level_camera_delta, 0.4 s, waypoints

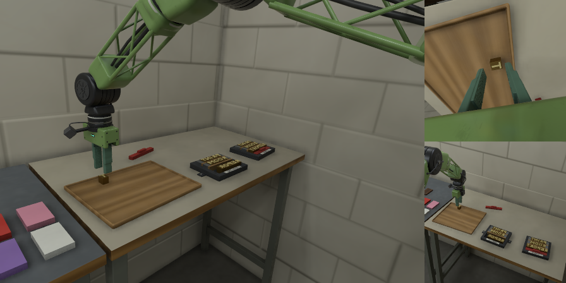R -302 347 725, 1 100 0, -79 0 61, 40. Base. Camera 395, 2 30 95, 100 -8 0

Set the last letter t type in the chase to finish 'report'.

R497500499500500500500 B500500500
